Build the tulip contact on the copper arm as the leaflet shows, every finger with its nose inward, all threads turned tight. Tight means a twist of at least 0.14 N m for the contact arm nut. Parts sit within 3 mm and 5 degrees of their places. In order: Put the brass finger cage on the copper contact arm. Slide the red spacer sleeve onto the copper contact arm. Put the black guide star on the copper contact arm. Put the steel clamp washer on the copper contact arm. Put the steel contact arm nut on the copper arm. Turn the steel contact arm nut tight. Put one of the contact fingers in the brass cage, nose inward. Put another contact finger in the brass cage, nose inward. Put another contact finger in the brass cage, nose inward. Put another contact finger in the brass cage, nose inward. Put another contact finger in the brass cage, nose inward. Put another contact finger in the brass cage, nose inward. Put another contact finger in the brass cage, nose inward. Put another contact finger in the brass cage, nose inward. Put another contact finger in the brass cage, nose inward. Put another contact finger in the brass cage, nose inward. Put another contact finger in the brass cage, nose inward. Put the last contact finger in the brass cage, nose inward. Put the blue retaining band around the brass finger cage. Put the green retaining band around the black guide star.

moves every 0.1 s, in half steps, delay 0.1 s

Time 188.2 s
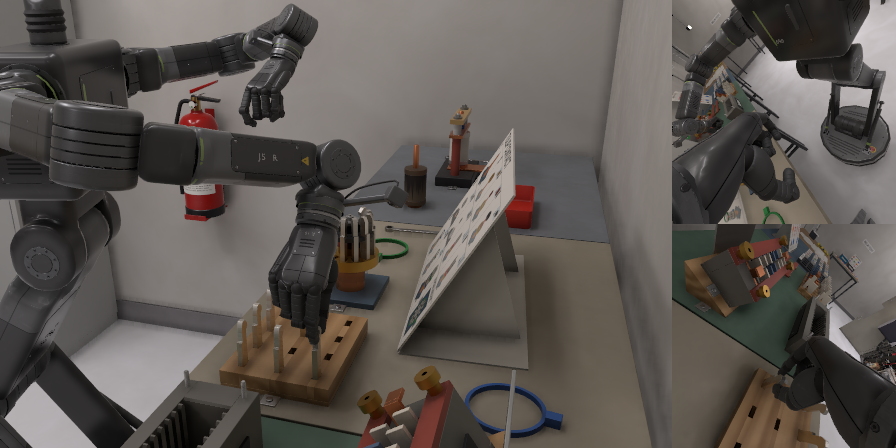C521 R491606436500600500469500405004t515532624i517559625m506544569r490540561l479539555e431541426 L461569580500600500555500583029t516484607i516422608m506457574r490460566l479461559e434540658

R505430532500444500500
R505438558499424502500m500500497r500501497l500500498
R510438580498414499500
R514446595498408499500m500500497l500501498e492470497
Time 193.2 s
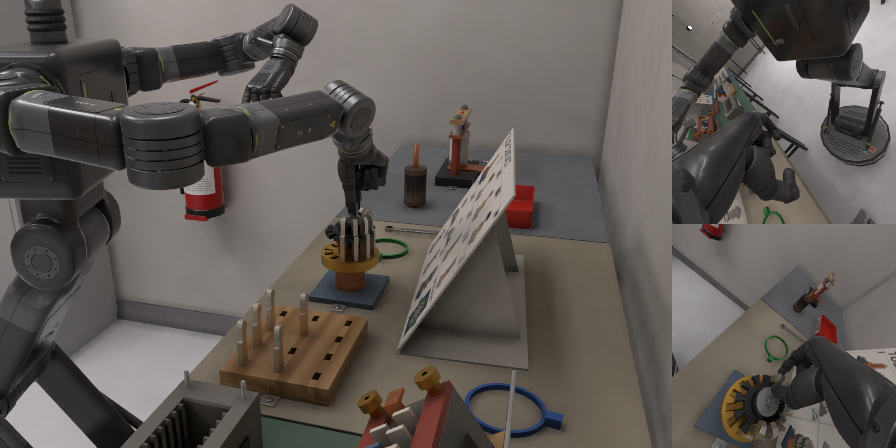C521 R507593520501600501528498596006t517532624i517561626m506545563r490543556l478542550e445545443 L461569580500600500555500583029t516484607i516422608m506457574r490460566l479461559e434540658

Rt501498500i500501500
Ri500501500
hold
Ri500501500m500500501
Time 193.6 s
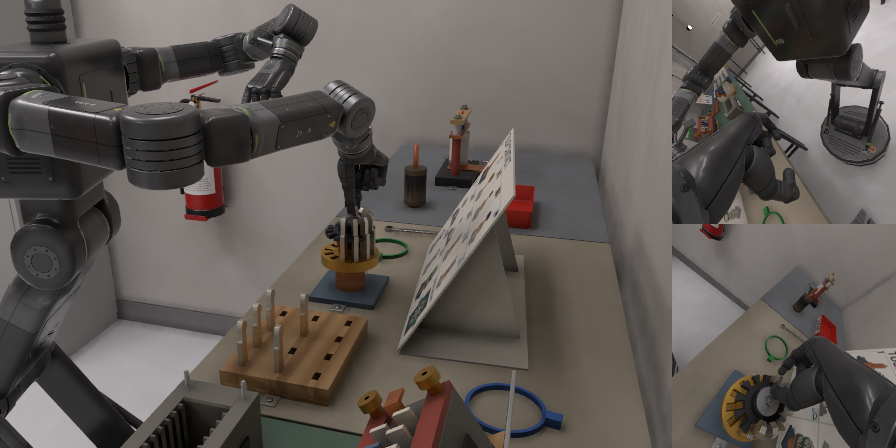C521 R507593520501600501528498596009t518529624i517562626m506545563r490543556l478542550e445545443 L461569580500600500555500583029t516484607i516422608m506457574r490460566l479461559e434540658

hold
R498494499t500499500i500502500
R498480499
R496464495t498499500i499502500m500499503r500498503l500499503
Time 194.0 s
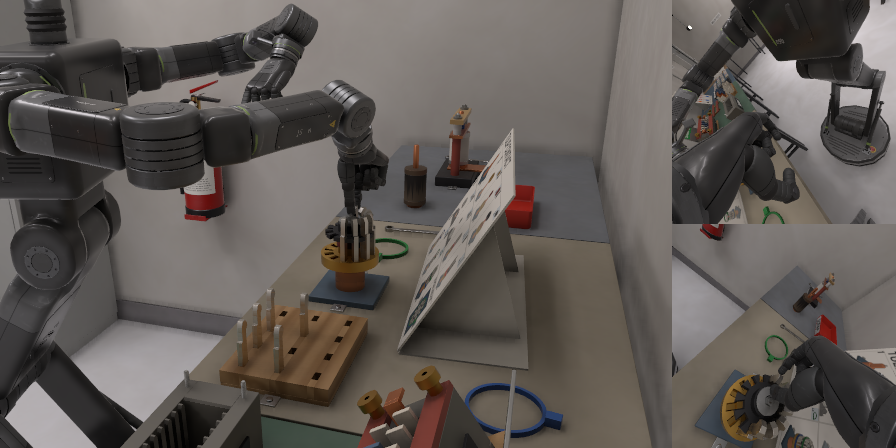C521 R507592520501600501528498596010t518529624i517564626m506545564r490543556l478542550e445545443 L461569580500600500555500583029t516484607i516422608m506457574r490460566l479461559e434540658

R483454475m500499506r500499503
R466454449t498499500i499501499m500499507r500498506l501498506
R450476419500502500500i499500499r500499504l501499503
R438504397499504502500t499500500m500499503e432500415
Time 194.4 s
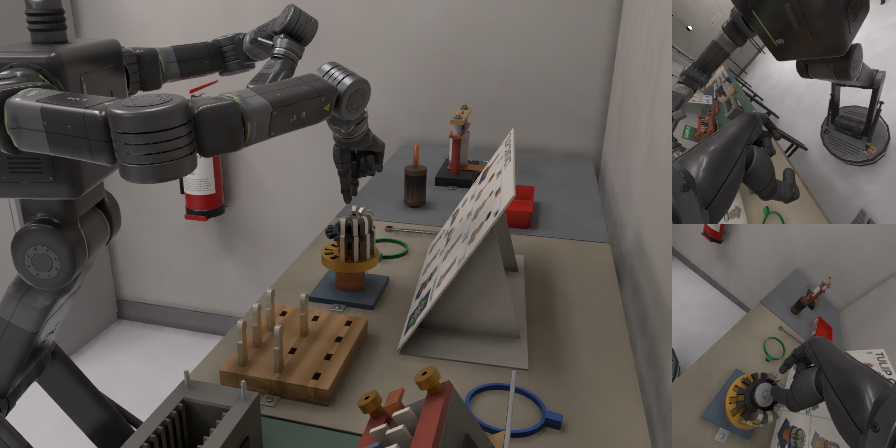C521 R504584515501600501528498596011t516528624i516566626m506543570r490542560l478540554e442542438 L461569580500600500555500583029t516484607i516422608m506457574r490460566l479461559e434540658

R435522388t499500500m500500502r500500502l500500502e422508415
R435522391500502500500m500500502r500500502e414508420
R437524392499502502500r500500502 Le503500499
R435524391m500501501r500500502l500500502
